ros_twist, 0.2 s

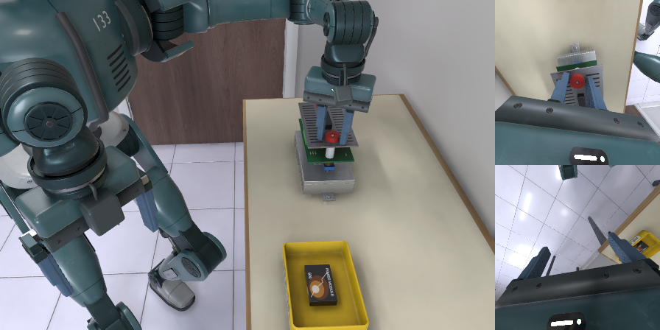R 391 -144 946, 0 0 -100, 0 100 0, 110. L 433 291 890, 0 0 -100, -94 -34 0, 32. Base. Camera 710 -232 1325, -52 54 -66, 74 67 -3

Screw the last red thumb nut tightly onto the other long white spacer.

right_twist: {linear: {x: 0.000, y: 0.000, z: 0.000}, angular: {x: 0.00, y: 0.00, z: 0.00}}
right_gripper: {position: 0.110}
left_twist: {linear: {x: 0.000, y: 0.000, z: 0.000}, angular: {x: 0.00, y: 0.00, z: 0.02}}
left_gripper: {position: 0.032}
cmd_vel: {linear: {x: 0.000, y: 0.000}, angular: {z: 0.00}}
